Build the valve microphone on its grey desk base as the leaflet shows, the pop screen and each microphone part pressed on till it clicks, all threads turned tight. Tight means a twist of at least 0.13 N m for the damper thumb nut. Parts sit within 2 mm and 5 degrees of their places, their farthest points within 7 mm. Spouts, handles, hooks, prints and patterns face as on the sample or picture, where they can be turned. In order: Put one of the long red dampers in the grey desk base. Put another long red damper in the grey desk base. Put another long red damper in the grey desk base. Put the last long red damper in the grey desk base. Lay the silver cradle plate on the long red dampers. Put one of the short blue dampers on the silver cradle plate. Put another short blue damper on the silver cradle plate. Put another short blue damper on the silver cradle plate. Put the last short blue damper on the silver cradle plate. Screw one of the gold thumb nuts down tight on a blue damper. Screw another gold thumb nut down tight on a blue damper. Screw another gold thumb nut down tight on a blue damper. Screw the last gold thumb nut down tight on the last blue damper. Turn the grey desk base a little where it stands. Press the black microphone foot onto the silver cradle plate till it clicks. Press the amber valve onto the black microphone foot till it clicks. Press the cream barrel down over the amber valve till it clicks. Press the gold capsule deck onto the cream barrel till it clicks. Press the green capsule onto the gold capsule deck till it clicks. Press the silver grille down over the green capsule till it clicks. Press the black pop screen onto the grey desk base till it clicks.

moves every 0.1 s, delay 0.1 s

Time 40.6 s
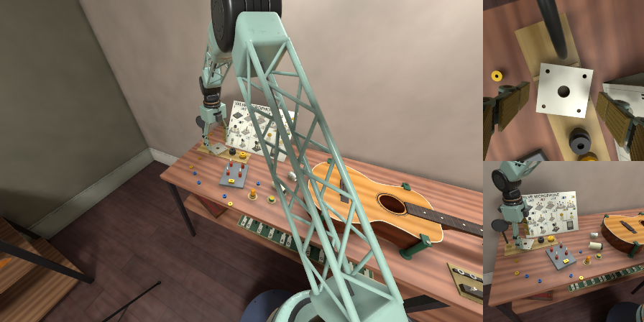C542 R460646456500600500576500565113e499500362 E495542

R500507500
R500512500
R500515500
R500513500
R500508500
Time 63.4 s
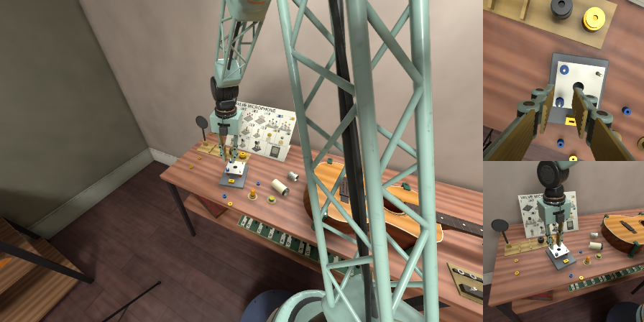C542 R482634402500600501598500478032e514466327 E495542

R493506442
R494509444
R494514446
R495523455
R496532465
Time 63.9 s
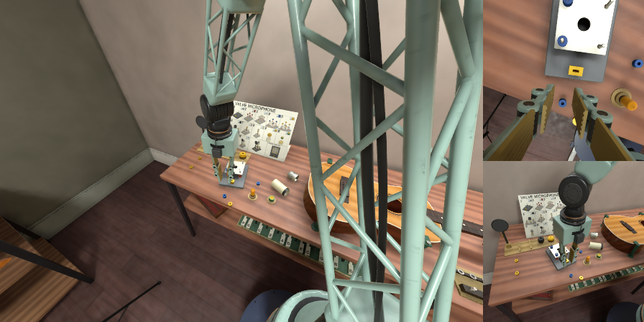C542 R478639373500600502598500478032e511458312 E495542

R498532480
R500525492
R500513499
hold
hold
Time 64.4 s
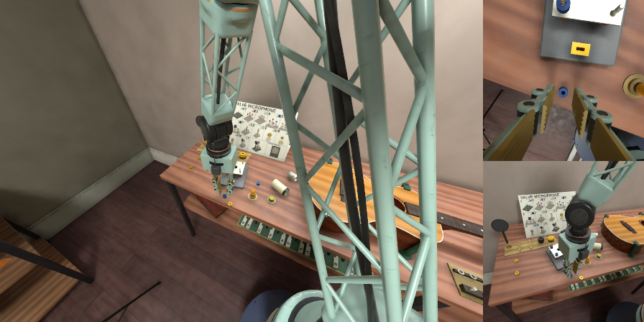C542 R477651366500600500598500478032e505462317 E495542

hold
R500506500
R500512500
R500515500
R500513500
